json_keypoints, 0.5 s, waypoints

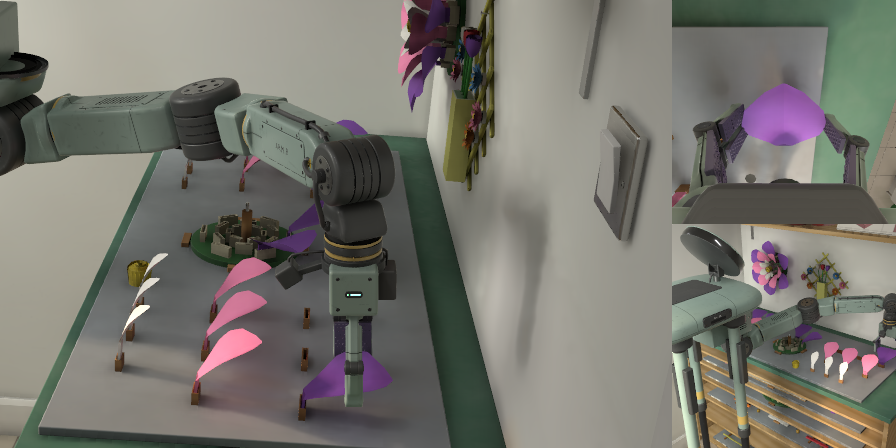R 744 -457 71, 8 0 -100, -1 -100 0, 94. Base. Camera 668 -1512 695, 4 92 -39, 100 -1 8
{"arm": {"points": [733.8, -456.8, 190.6, 744.3, -399.5, 71.2, 743.2, -513.6, 70.9]}, "base": [0.0, 0.0, 0.000]}

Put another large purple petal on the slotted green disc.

{"arm": {"points": [725.3, -442.2, 283.9, 740.1, -386.4, 164.4, 730.1, -499.5, 164.3]}}
